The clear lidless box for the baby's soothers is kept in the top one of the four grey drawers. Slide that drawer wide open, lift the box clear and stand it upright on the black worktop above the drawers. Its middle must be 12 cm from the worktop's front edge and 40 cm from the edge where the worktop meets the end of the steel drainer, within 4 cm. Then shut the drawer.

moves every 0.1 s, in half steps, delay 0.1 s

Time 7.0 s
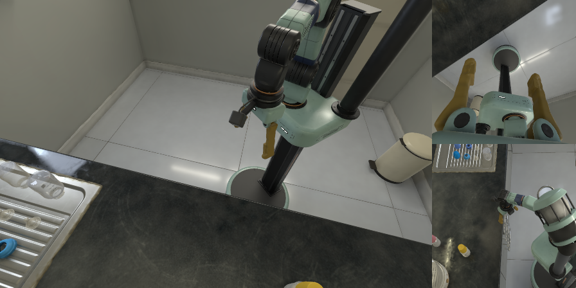C550 R525596332500600500448500585100e554534374

hold
R499510504501502496500
R499528510505504488485
R497558519508506478500
R495588527510512467468
R490608533507520458500
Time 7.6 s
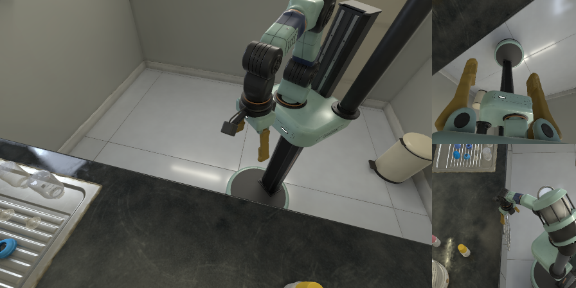C550 R525605335512599504451502587086e551536372

R484614534501526456479
R475616529492530457500
R469616524481536460482
R459614515471542470500
R446610504462546480492
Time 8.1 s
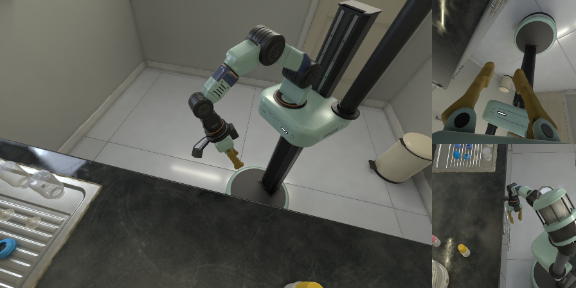C550 R519635342550586489481523596036e529554369

R434604491454548492500
R423598476448548505500
R425590459449544519500
R435580444455538528500
R454570437468528528500
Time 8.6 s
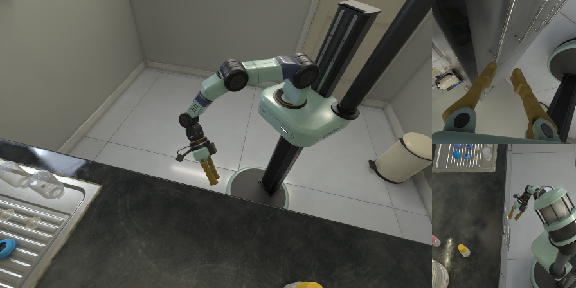C550 R503662336537568437517562577030e515581381

R477560438480518523500
R493546447490510515500
R502532457495506509500
R505520470
R501510480499500502470
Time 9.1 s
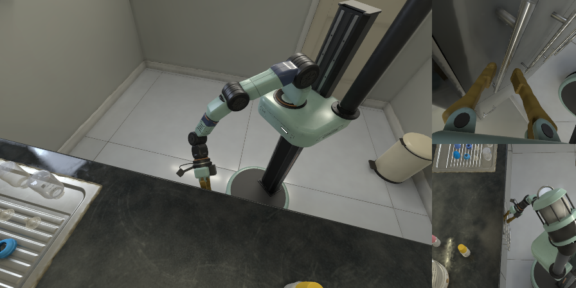C550 R500675323520562424517574565030e517597378

R501504490
hold
R501500498
hold
hold
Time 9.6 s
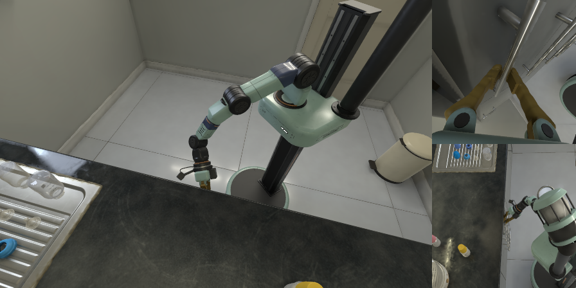C550 R500676321520562424517574565010e519600377

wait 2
R502502507
R504502517
R510502543503500500500
R516504574
R525504606506498500500
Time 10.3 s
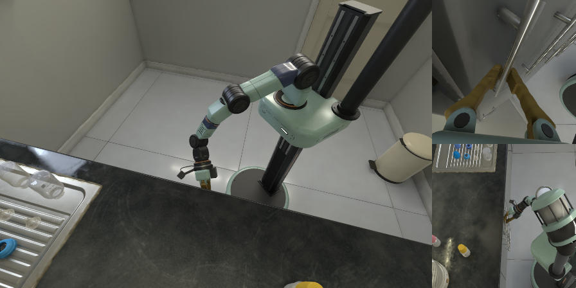C550 R500676323519562424517574565009e517598378

R526504620508500499500
R526504617511500496500
R526504612514500496500
R525504609514498499500
R526504612514498499500
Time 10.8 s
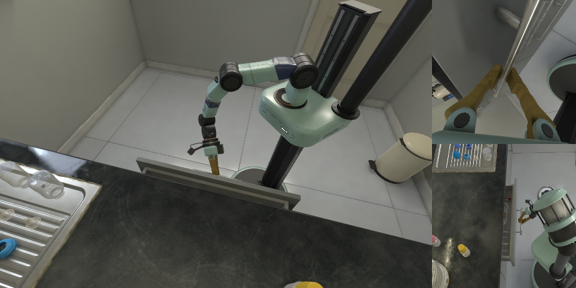C550 R507676352520567428518569570009e513589394

R527502616513500498500
R527502616513500498500
R527502613513500498500
R527502613513500498500
R527502616514500499500
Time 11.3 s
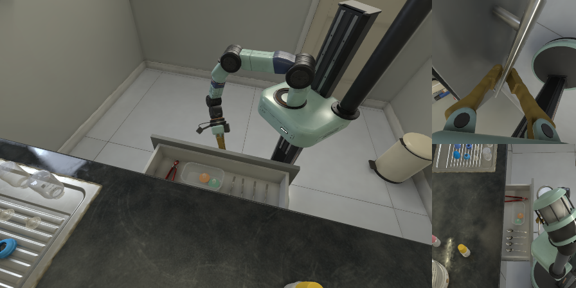C550 R515676381522574436520561577008e517584414

R529502617515500497500
R527502616514498496500
R528502611513498498500
R526502602511500499500
R524500586510500498500
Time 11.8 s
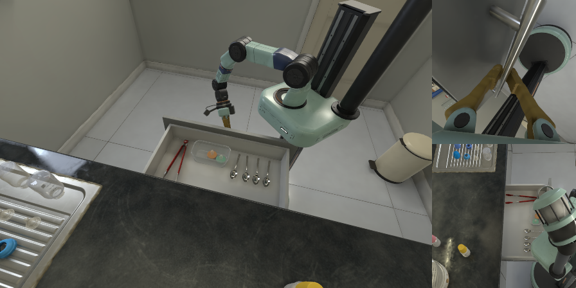C550 R522677410524579444521552583008e526584429

R517500560
R510500535
R505500515
hold
R503500503
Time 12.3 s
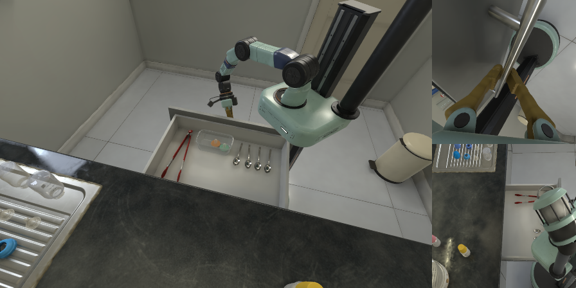C550 R525677424524581447522549584008e531586434

hold
hold
R502500501500500500500
hold
hold
hold
R500500500
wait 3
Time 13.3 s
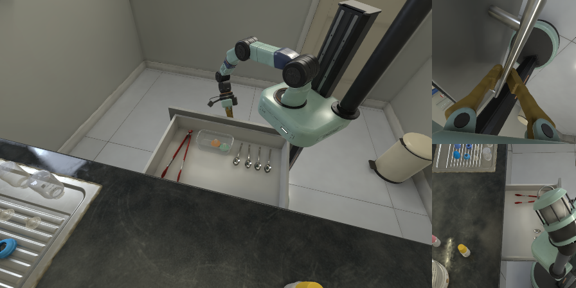C550 R525677424524581447522549584008e531586434

R500500500500500500518
hold
hold
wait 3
R500498503
R498488509502500501500
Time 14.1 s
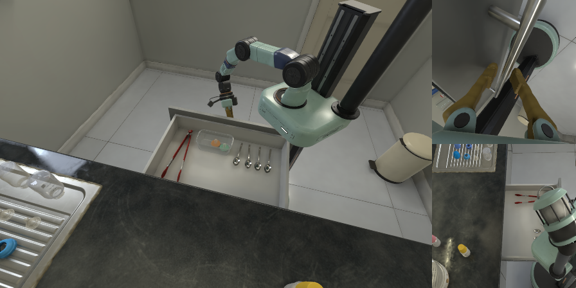C550 R525677424524581447522549584026e531586434

R494474516503500500500
R488446524505502497500
R481420526511508493500
R473398516520516489500
R467392501528522482500
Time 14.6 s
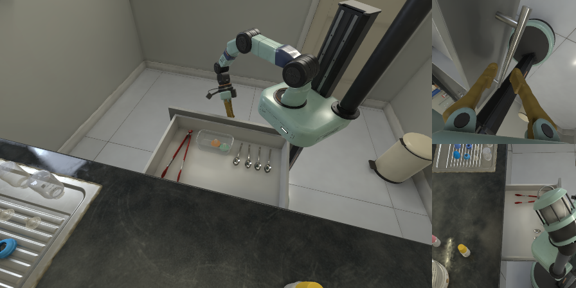C550 R523666428524583450525544586026e531577434

R461408475534524479500
R456434449536520476500
R453472423534508476500
R453504401530498478500
R458532390524488484500
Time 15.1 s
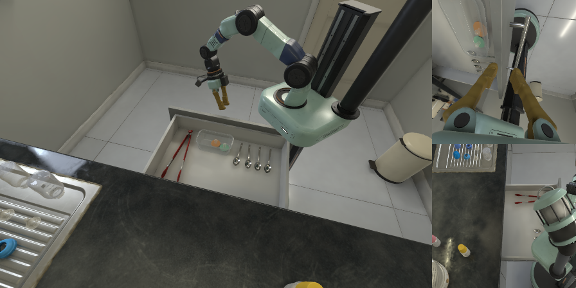C550 R512646420533590473544510589026e525558418

R463546387520480489500
R469552389517476496500
R475552397514476502500
R483540422507482504500
R490526450503488505500
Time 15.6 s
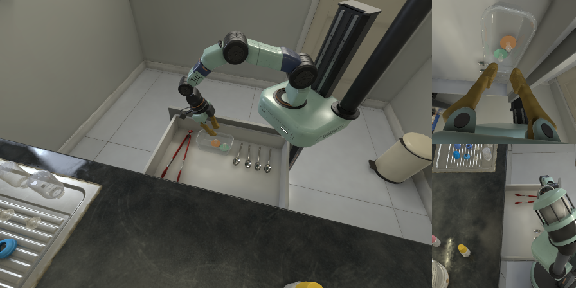C550 R503657392544590499527487595026e515569393

R494514476500494503500
hold
hold
hold
R501518498
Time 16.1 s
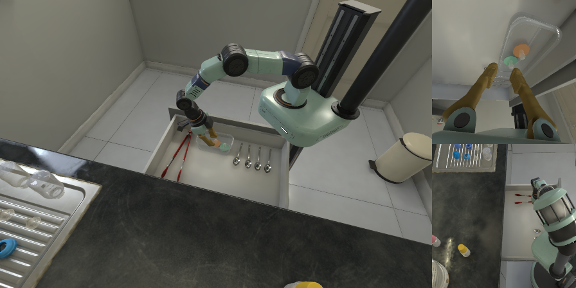C550 R502660385543590504522486597026e514573388

R503538500
R503556500
R506564500
R503552500
R500530500
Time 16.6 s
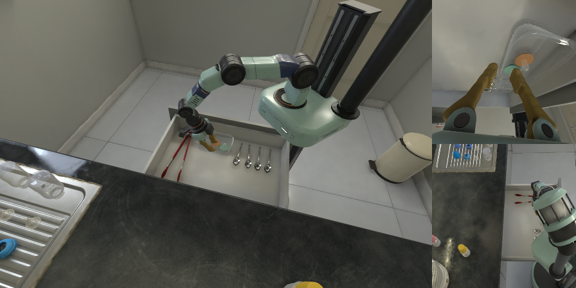C550 R503671385543590503522486597026e513582388

R500512500
R500504500
hold
R500500500499500502474
hold
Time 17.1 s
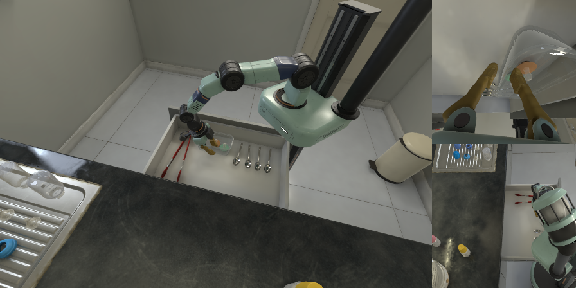C550 R503675385543590503522486597026e513586388

hold
hold
hold
hold
hold
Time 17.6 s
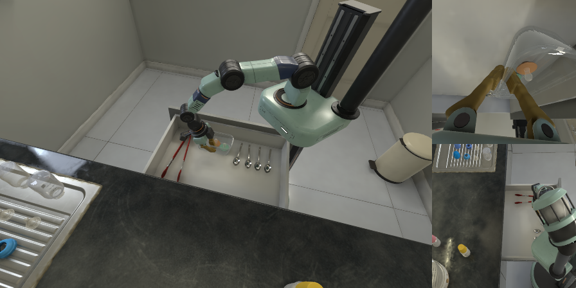C550 R503675385542591503522487597002e513585388

hold
R500488500
R500474500
R497446500
R497420500501500498500
R500404500
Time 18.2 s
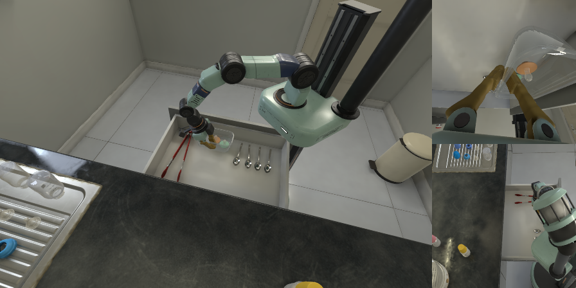C550 R502667385542591503522487597001e514579388

R503404500
R504424501
R504450501
R502476501
hold
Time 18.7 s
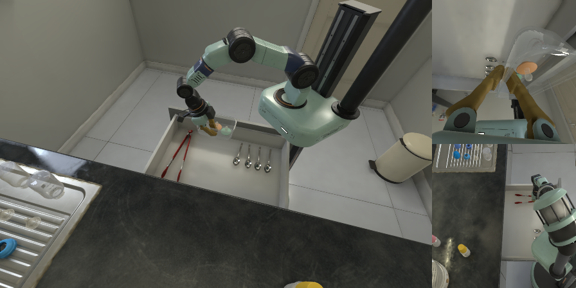C550 R503648385542591503522487597001e517563388

hold
R500500500
hold
R500494494500504500500
R499486483500508500500
R500474463500522500500
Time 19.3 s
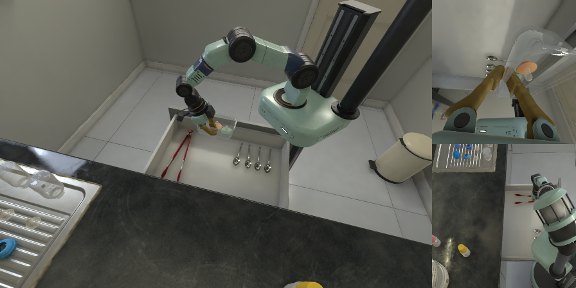C550 R503647384542591502524486596001e518562388

R501464440500542500500
R501460419500558500500
R498462404500568500500
R496468394498572499500
R497474387497572500500
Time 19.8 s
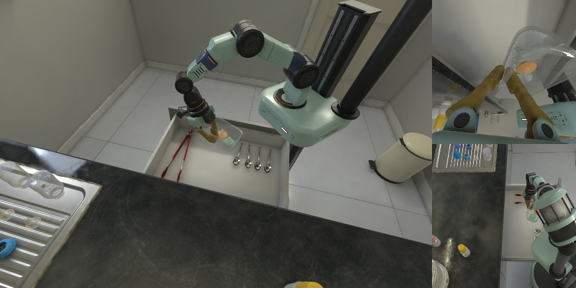C550 R502638365538591485564486575002e521557384

R497478384497570500500
R495482383497568500500
R494488384498568499500
R494492387497568500500
R496496391497564500500
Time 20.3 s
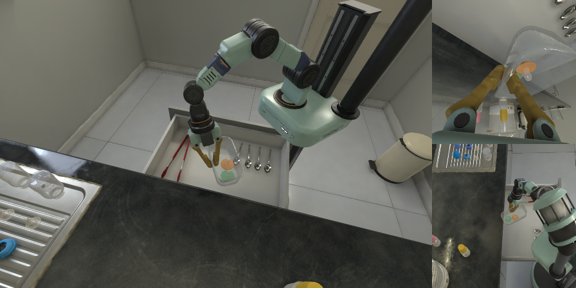C550 R501634335522591466596486524002e527553375

R495498398497562500500
R494502408497558500500
R495502420497554500500
R497504429497550500500
R497506436497546500500
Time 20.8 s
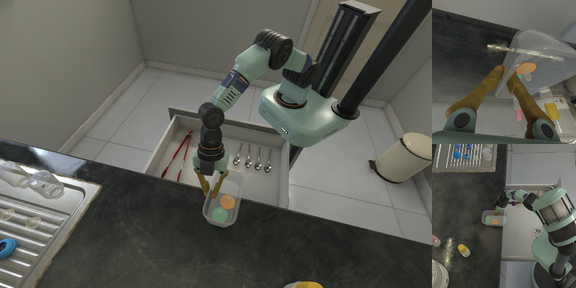C550 R500634310501591459595486472002e532554364

R497510439497536500500
R497514439499524502500
R497518448499514502500
R499522462
R500520479497502500500
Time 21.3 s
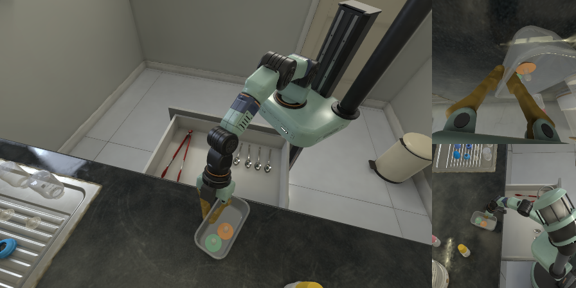C550 R500638295491591460585487450002e535562356

R498512493
R498504499
hold
hold
R500502500500500500520
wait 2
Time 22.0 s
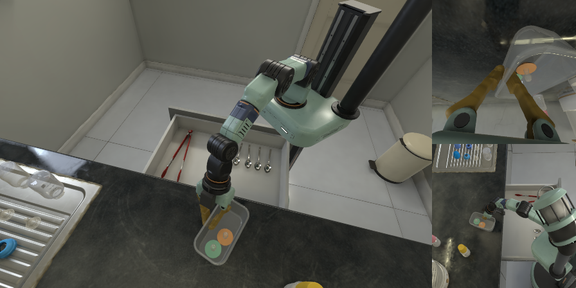C550 R500640293490591459585486450002e535565354

hold
hold
hold
R499498502
R500486503
